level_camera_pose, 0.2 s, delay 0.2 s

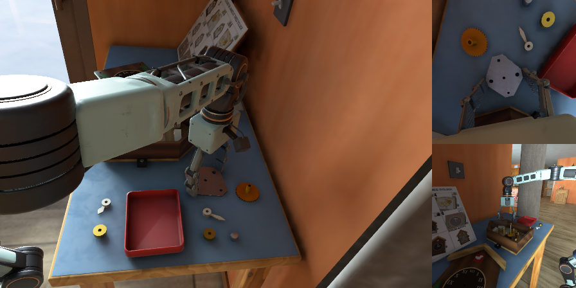R 44 522 471, 0 100 0, -59 0 -80, 92. Camera 540, 9 66 75, 99 -13 0
R511631368500600500441500420092

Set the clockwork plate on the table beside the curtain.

R511631368500600500441500420106
